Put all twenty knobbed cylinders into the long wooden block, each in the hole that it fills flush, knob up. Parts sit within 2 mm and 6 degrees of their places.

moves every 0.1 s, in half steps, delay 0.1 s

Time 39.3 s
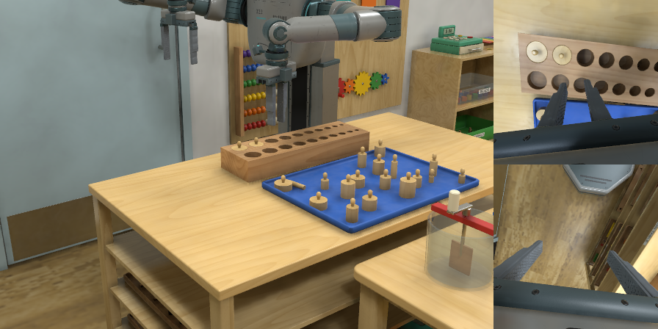C522 R442614789500600500576500435128e391557856 L525640683500600500566500575033e606571712

L624508459
L622512460e575510529
L622514460e569508529
L622516460
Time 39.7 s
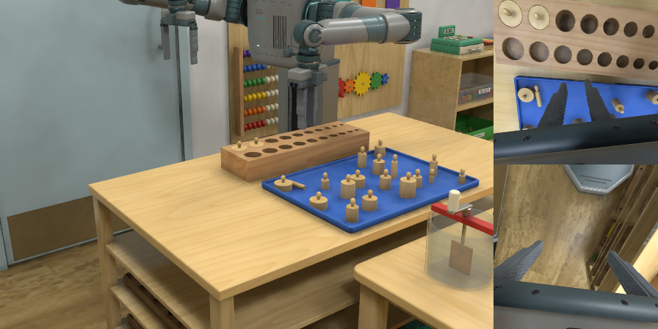C522 R441614789500600500576500435128e391557856 L547641676500600501566500575033e622574717

L624520459
L624522459
L622522460
L620522461
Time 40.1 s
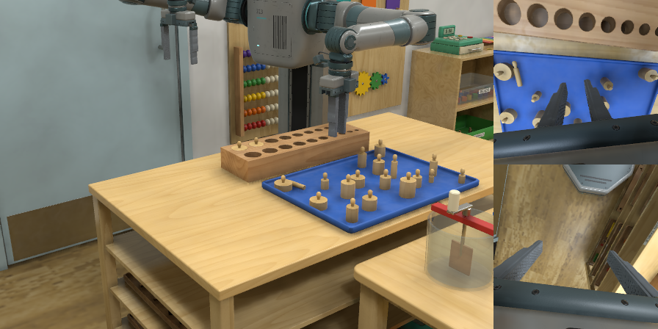C522 R442614789500600500576500435128e391557857 L571646667500600501566500575033e636577725

L620524461
L622524460
L618524462
L601522468
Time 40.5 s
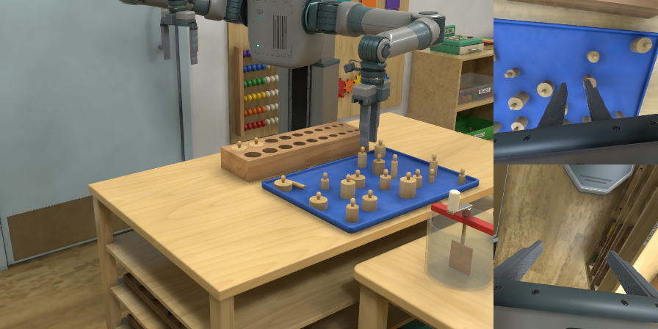C522 R441614789500600500576500435128e391557857 L592650660500600501566500575033e643579729

L576516475
L546508485
hold
hold
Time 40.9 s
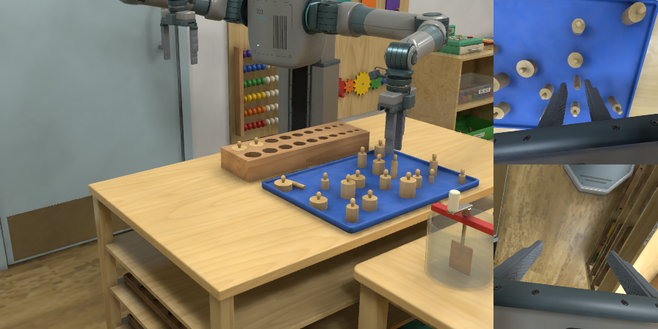C522 R442614789500600500576500435128e391557857 L605653655500600501566500575033e645580731

hold
hold
L501518504498500501490
L501538504
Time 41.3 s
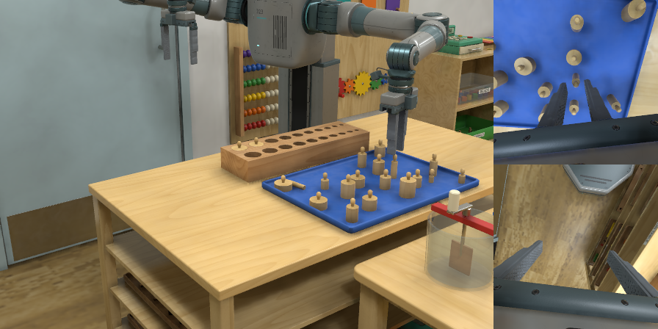C522 R441614789500600500576500435128e391557857 L605654655500600500566500575031e645580731

L501538504
L499524503
L498506501500500500500
L499500503
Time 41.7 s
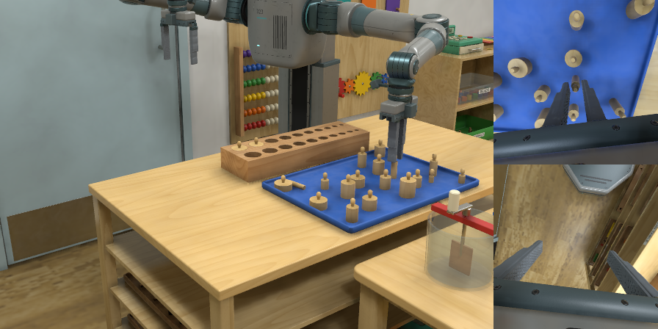C522 R442614789500600500576500435128e391557857 L605660655500600500566500575023e645581731

hold
hold
L501496502500500500476
hold
hold
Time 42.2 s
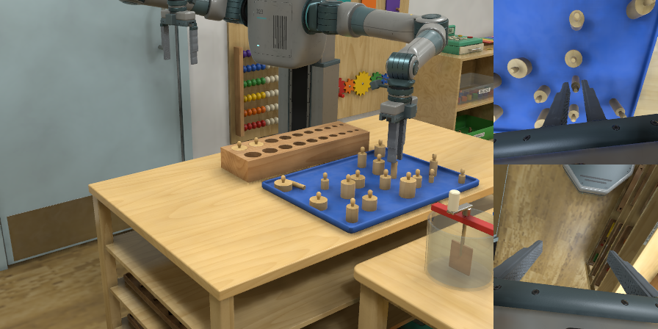C522 R441614789500600500576500435128e391557857 L606660655500600500566500575011e645581731

hold
L500482504
L500454504
L496424512
L491404527
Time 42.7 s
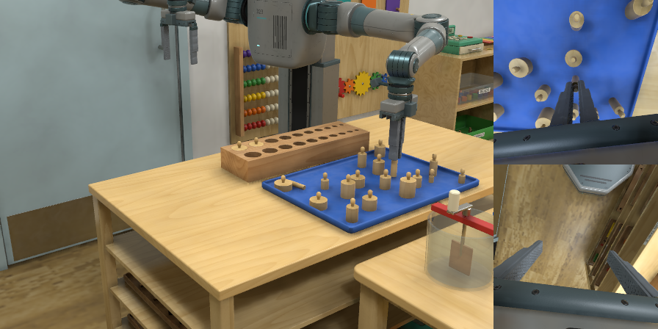C522 R441614789500600500576500435128e391557857 L605657655500600500566500575010e645581731

L482404554
L474420583
L465442605
L459460618
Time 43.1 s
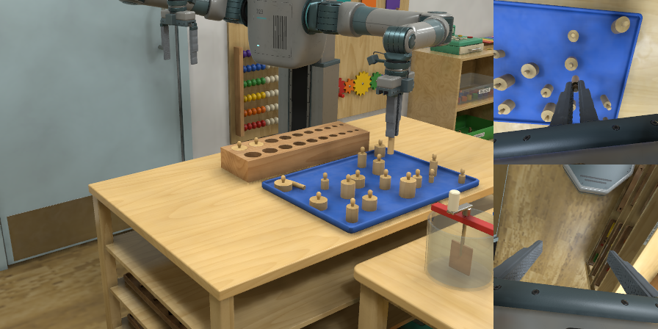C522 R441614789500600500576500435128e391557857 L603642663500600499566500575010e650579735

L457474623
L456482626
L455488628e528510528
L455492628e522510524
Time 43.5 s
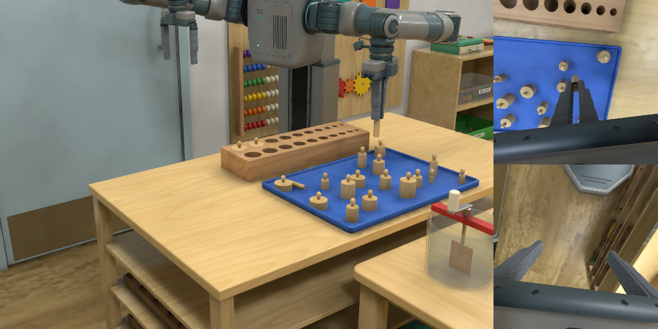C522 R441614789500600500576500435128e391557857 L595636686500600499566501575010e658580743

Re500504496 L455496628e518512519
L457498628
L459502618
L467506600
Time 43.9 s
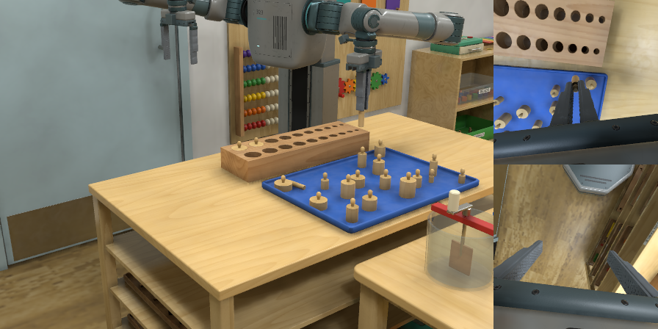C522 R441614789500600500576500435128e391557856 L588635704500600499566501575010e661581746

L477510569
L486516537
L495516515
L498510505
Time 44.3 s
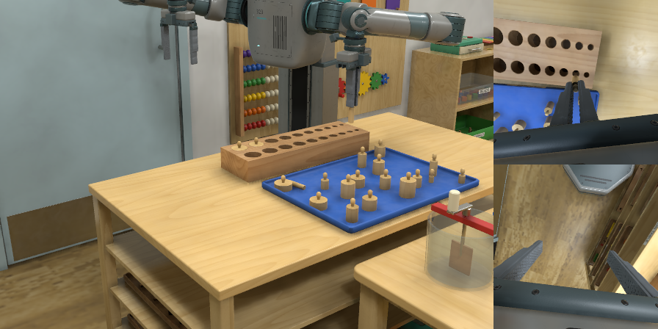C522 R441614789500600500576500435128e391558856 L583638718500600500566500575010e662582747

hold
hold
hold
L501518504
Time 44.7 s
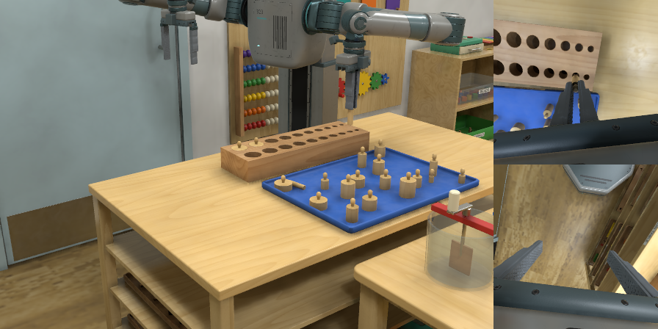C522 R442614789500600500576500435128e391558856 L583639718500600500566500575010e662582748

L501536504
L501542504
L499532503
L499518503
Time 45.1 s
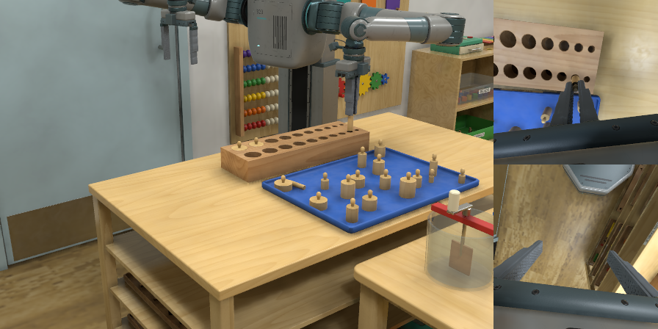C522 R442614789500600500576500435128e391558856 L583645718500600501566500575010e663582748

hold
hold
hold
L501518502
L499538503
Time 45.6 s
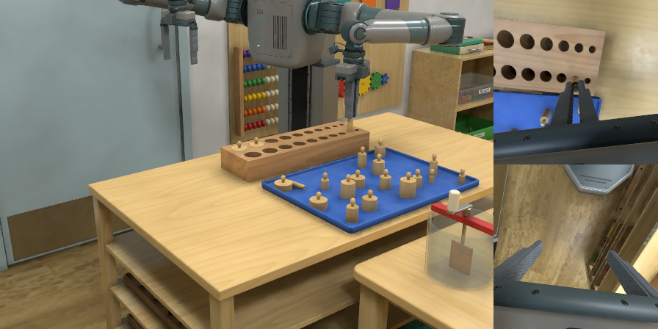C522 R441614789500600500576500435128e391558856 L583646718500600500566500575010e663582748

L499554503
L499552503
L499538503
L499520503
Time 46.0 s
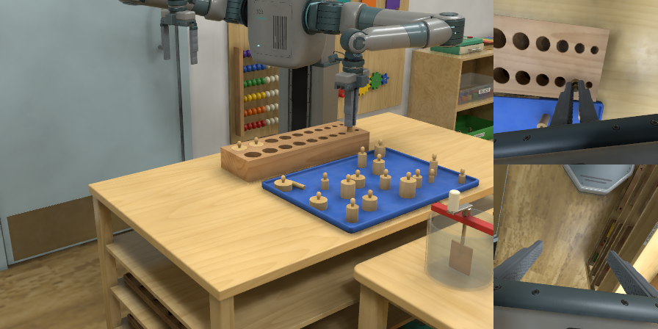C522 R441614789500600500576500435128e391558856 L583654718500600501566499575010e663582748

hold
L501502502498500501510
L501498502500500500508
hold
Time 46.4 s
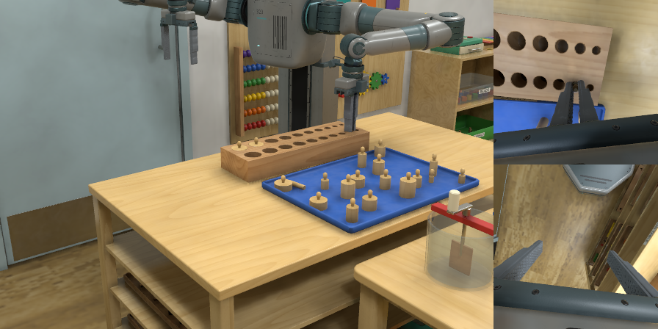C522 R441614789500600500576500435128e391558856 L583657718500600500566500575020e663582748

hold
L499494503
L499470503
L503440501
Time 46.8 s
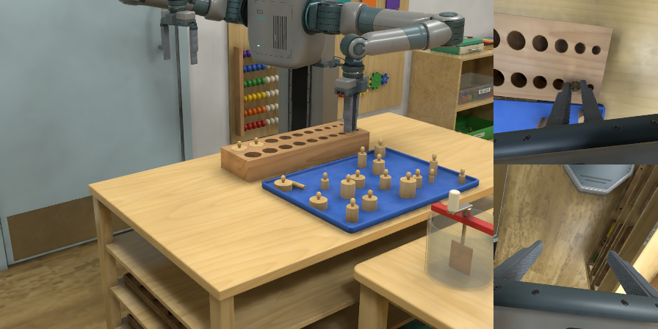C522 R441614789500600500576500435128e391558856 L583657718500600501566500575018e663582748

L513416489
L527410470500500500515e503502507
L550432445e507508512
L569464422
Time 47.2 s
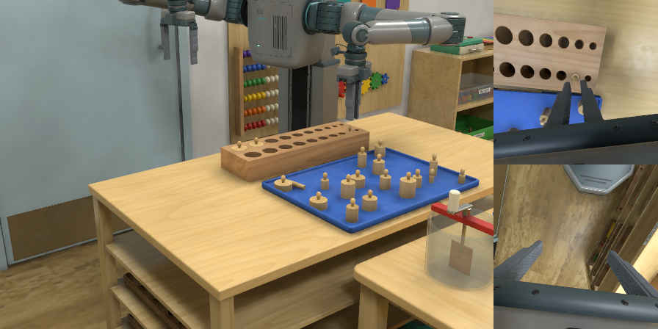C522 R441614789500600500576500435128e391558856 L585645716500600500566500575020e663582749

L581492409499500498500
L586508405
L586516405
L585520403
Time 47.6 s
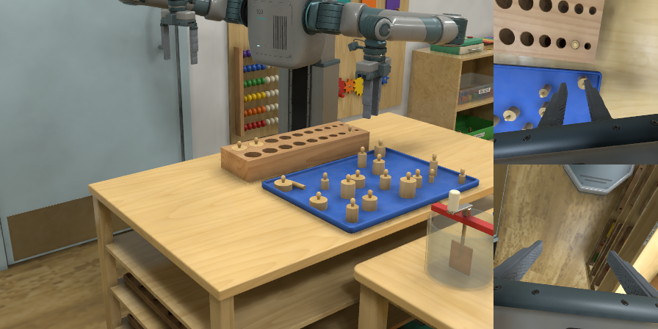C522 R442614789500600500576500435128e391558856 L600642699500600501566499575033e666583752

L585524403
L585526403
L586528405
L586530405
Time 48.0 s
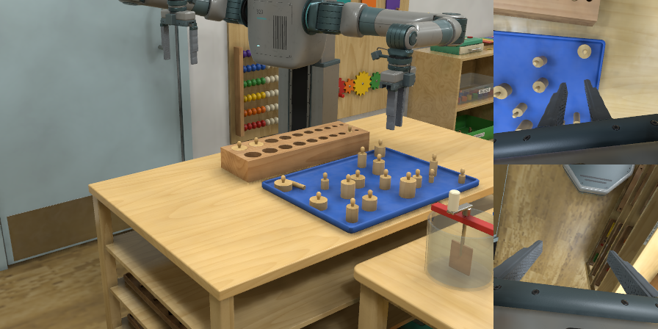C522 R441614789500600500576500435128e391558856 L613646684499600501566499575033e665582751

L584530406
L583530409
L571528422
L554522439
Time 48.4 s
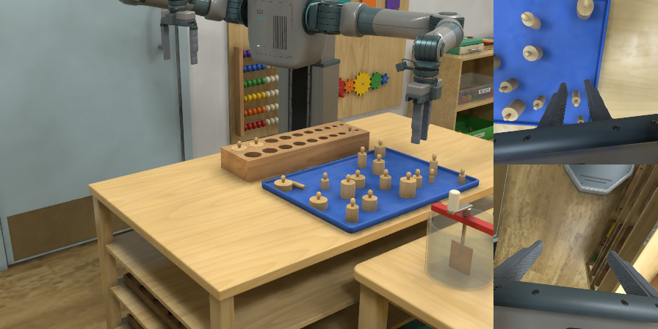C522 R442614789500600500576500435128e391558856 L627651667499600501566499575033e660581745

L531512465
hold
hold
hold
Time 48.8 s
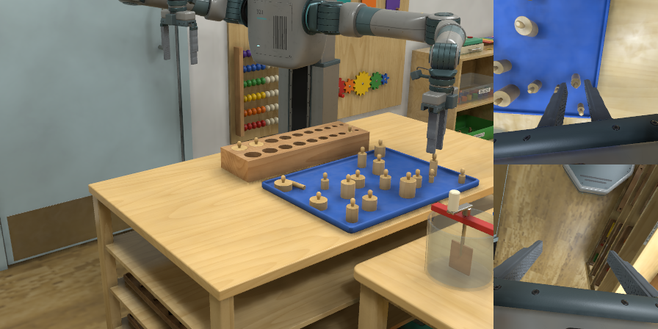C522 R441614789500600500576500435128e391558857 L634654659500600501566500575033e657581741

hold
L503520501500500500490
L503538501
L503538501
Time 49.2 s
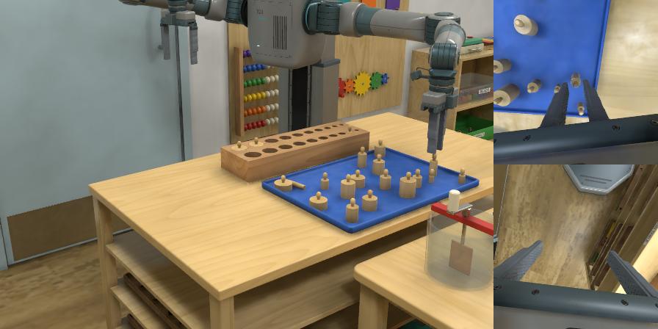C522 R441614789500600500576500435128e391558857 L635656659500600500566500575023e656581741

L499524503
L499508503
hold
hold
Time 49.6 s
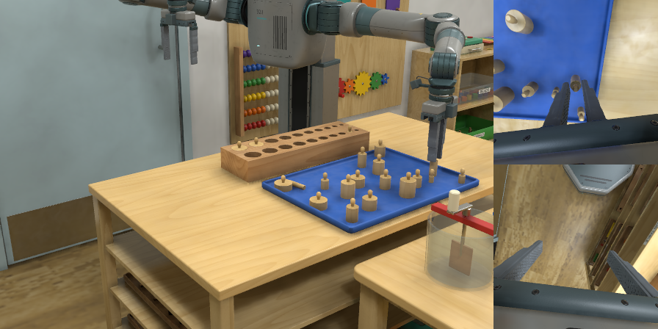C522 R441614789500600500576500435128e391558857 L635661659500600501566499575023e656582741

L501496502498500501476
hold
hold
hold
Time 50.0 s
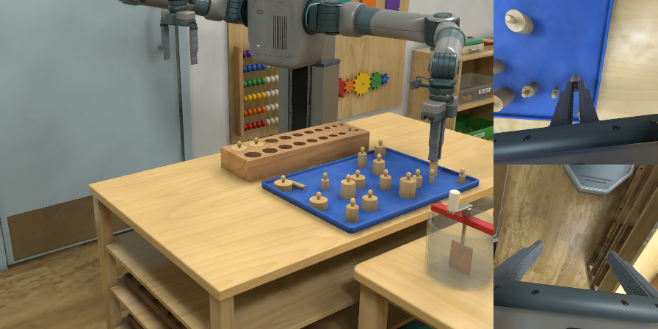C522 R441614789500600500576500435128e391558857 L635661659500600500566500575010e656582741

L499492503
L499468503
L496440506
L484420519
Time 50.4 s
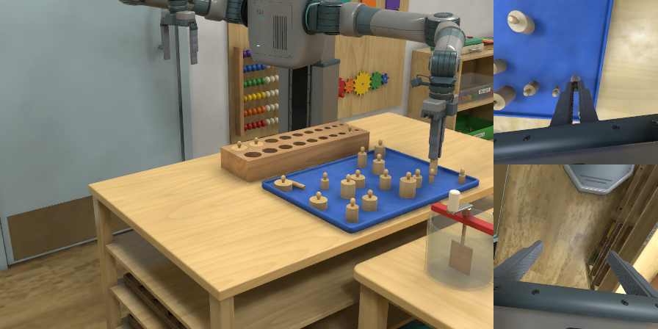C522 R441614789500600500576500435128e391558857 L634657659500600500566500575010e657581742

L465416537
L441430559
L422450577502500499500
L411466587
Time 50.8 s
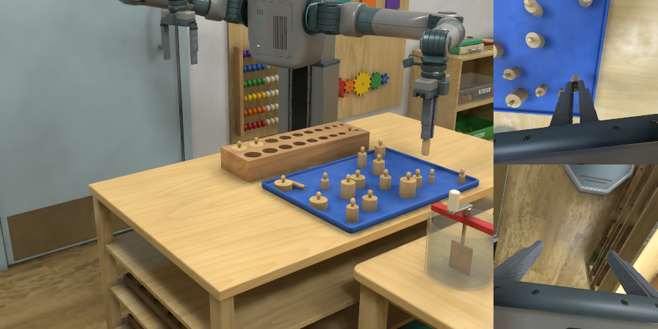C522 R441614789500600500576500435128e391558857 L626644667500600499566501575010e661580746

L406474591
L404478592
L404480592
L404484592e499504496
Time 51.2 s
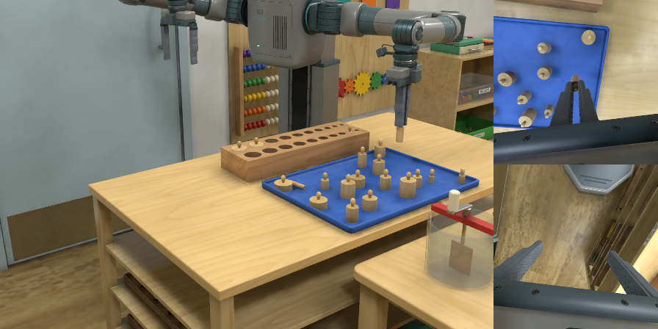C522 R441614789500600500576500435128e391558856 L612641680501600499566500575010e663580748

L405486594e495504491
L403488595e487502483
L403486593
L403488593
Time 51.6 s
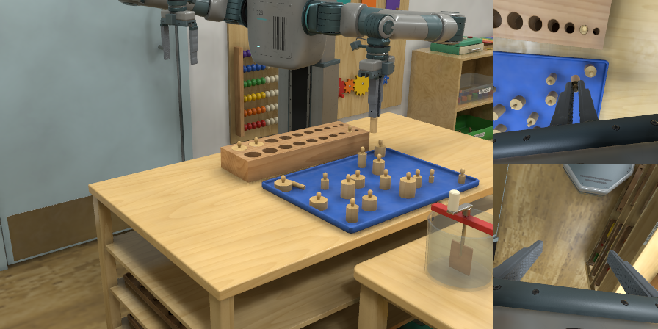C522 R441614789500600500576500435128e391558856 L595639696501600499566500575010e663581748

L404490592
L419496580
L438500562
L463508538
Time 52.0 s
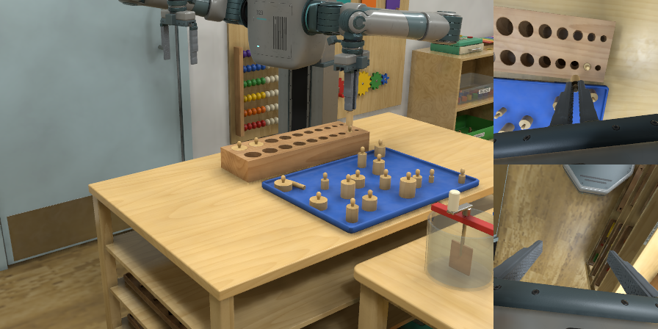C522 R441614789500600500576500435128e391558856 L580637710501600499566500575010e658580743

L482514520
L495514508
hold
hold
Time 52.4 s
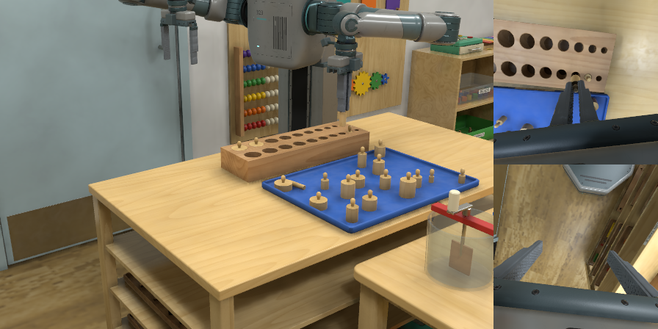C522 R442614789500600500576500435128e391558856 L576640713500600500566500575010e656580741

hold
L499516503
L500534504
L501542504
L501534502
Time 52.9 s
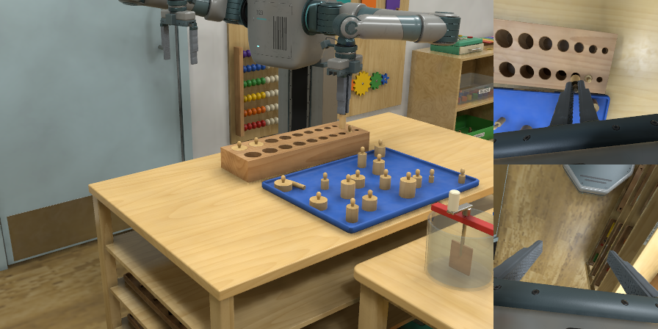C522 R441614789500600500576500435128e391558856 L576644714500600500566500575010e657580741

L501518502
hold
hold
L499498503
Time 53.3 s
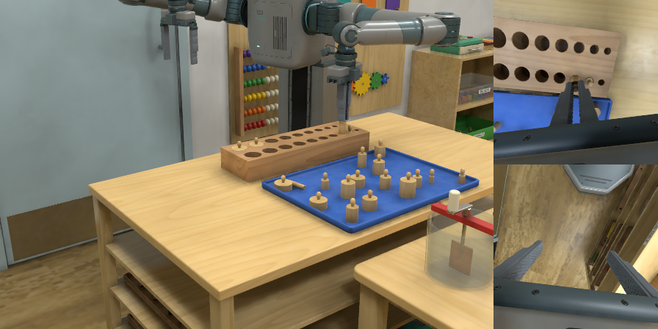C522 R441614789500600500576500435128e391558856 L576647714500600500566500575010e657581741

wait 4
L498498501
hold
hold
hold
